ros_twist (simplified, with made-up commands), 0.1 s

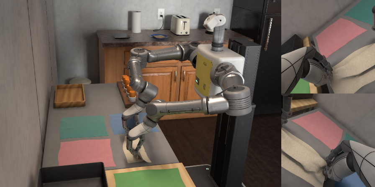R 572 198 47, -10 1 -99, 99 -1 -10, 0, tips 18 49 131, 24 64 134, 6 54 136, -11 53 131. L 585 394 57, -10 0 -99, -99 1 10, 0, tips 19 -54 130, 24 -67 135, 7 -59 134, -11 -60 131. Base. Camera 862 1627 853, -21 -90 -38, -98 22 3

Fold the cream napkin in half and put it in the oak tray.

right_twist: {linear: {x: 0.018, y: 0.002, z: -0.014}, angular: {x: 0.00, y: 0.00, z: 0.00}}
right_gripper: {position: 0.000}
right_thumb: {thumb_x: 0.000, thumb_y: 0.000, thumb_z: 0.000}
right_index: {index_x: 0.000, index_y: 0.000, index_z: 0.000}
right_middle: {middle_x: 0.000, middle_y: 0.000, middle_z: 0.000}
right_ring: {ring_x: 0.000, ring_y: 0.000, ring_z: 0.000}
left_twist: {linear: {x: 0.017, y: -0.003, z: -0.017}, angular: {x: 0.00, y: 0.00, z: 0.00}}
left_gripper: {position: 0.000}
left_thumb: {thumb_x: 0.000, thumb_y: 0.000, thumb_z: 0.000}
left_index: {index_x: 0.000, index_y: 0.000, index_z: 0.000}
left_middle: {middle_x: 0.000, middle_y: 0.000, middle_z: 0.000}
left_ring: {ring_x: 0.000, ring_y: 0.000, ring_z: 0.000}
cmd_vel: {linear: {x: 0.000, y: 0.000}, angular: {z: 0.00}}
